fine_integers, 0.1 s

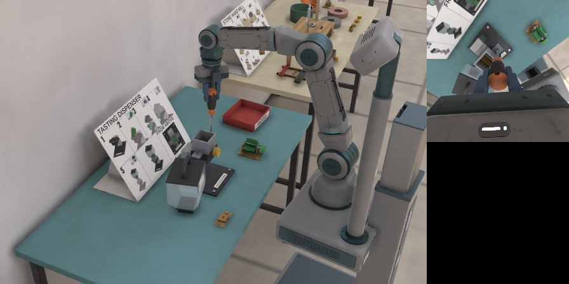R 529 47 1081, -3 5 -100, -55 -83 -2, 31. Base. Camera -384 1509 2092, 43 -70 -57, -85 -53 0
52851,4745,108075,-29734,8963,651,3098,0,0,0

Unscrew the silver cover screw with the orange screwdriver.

52914,4675,107866,-30219,7269,682,2166,2,-1,1
